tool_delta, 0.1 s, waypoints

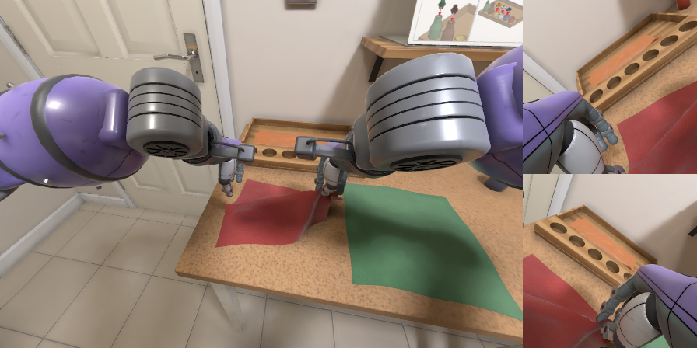R 124 261 241, 0 100 0, 16 0 99, 0, tips 16 46 121, 26 55 125, 4 56 124, -12 51 122. L -61 278 278, 0 100 0, -20 0 -98, 27, tips 15 -26 124, 21 -68 126, 3 -68 126, -13 -68 121. Base. Head 8 42. Camera 361, 0 67 74, 100 0 0

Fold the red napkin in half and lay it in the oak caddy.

R501500500499499501501t503522488i494483492m500492496r500500500 L509498518500500496511t500505500i500494499m501494499r500494500 B500500500 E499503
